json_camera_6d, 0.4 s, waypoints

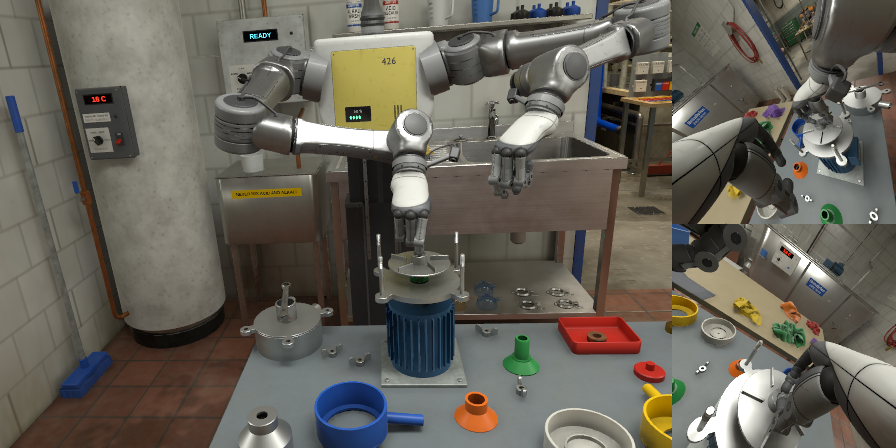R 155 52 921, 8 94 32, -20 33 -92, 1, tips 18 39 122, 19 63 123, 7 49 67, -11 47 60. L 315 -52 888, 7 94 33, 77 -26 58, 9, tips 17 -33 122, 18 -69 124, 7 -47 80, -11 -43 72. Base. Camera 602, -7 -94 -32
{"right": {"position": [0.155, 0.052, 0.921], "rotation": [0.977, -0.012, -0.212, -0.196, 0.328, -0.924], "gripper": 0.001, "thumb": [0.018, 0.039, 0.122], "index": [0.019, 0.063, 0.123], "middle": [0.007, 0.049, 0.067], "ring": [-0.011, 0.047, 0.060]}, "left": {"position": [0.315, -0.052, 0.888], "rotation": [-0.631, -0.216, 0.745, 0.773, -0.262, 0.578], "gripper": 0.009, "thumb": [0.017, -0.033, 0.122], "index": [0.018, -0.069, 0.124], "middle": [0.007, -0.047, 0.080], "ring": [-0.011, -0.043, 0.072]}, "base": [0.000, 0.000, 0.000]}

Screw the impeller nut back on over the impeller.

{"right": {"position": [0.154, 0.053, 0.921], "rotation": [0.977, -0.003, -0.212, -0.200, 0.327, -0.924], "gripper": 0.000, "thumb": [0.018, 0.042, 0.121], "index": [0.019, 0.060, 0.122], "middle": [0.007, 0.048, 0.068], "ring": [-0.011, 0.047, 0.060]}, "left": {"position": [0.313, -0.053, 0.888], "rotation": [-0.636, -0.210, 0.743, 0.769, -0.262, 0.584], "gripper": 0.009, "thumb": [0.017, -0.032, 0.122], "index": [0.018, -0.069, 0.124], "middle": [0.006, -0.047, 0.080], "ring": [-0.011, -0.044, 0.072]}, "base": [0.000, 0.000, 0.000]}
